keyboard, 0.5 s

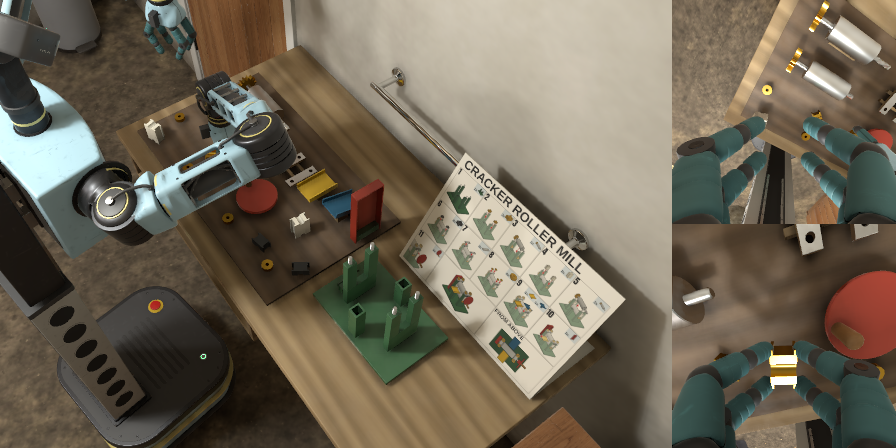R -263 1216 1043, 0 100 1, 34 1 -94, 16, tips 19 -17 129, 19 16 130, -19 16 130, -19 -17 130. L -382 1022 1213, -1 100 1, 91 1 -41, 33, tips 19 24 131, 19 -24 131, -19 -24 131, -19 24 131. Base. Camera 2119, 0 82 57, 100 1 0

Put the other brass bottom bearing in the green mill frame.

R> d59 r24 s26 e10 x15 L> d39 f122 s72 q15
